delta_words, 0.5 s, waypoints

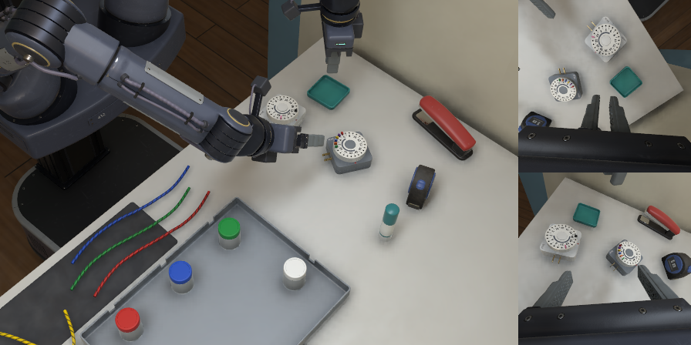R 65 1059 813, 53 68 51, 84 -35 -41, 98. L 141 1002 947, 0 100 0, -4 0 100, 14. Camera 1966, 0 82 57, 100 0 0

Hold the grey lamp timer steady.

R right 50 down 12 away 16 tipaway 20 cw 26 tipright 4 L right 19 down 27 near 46 ccw 17
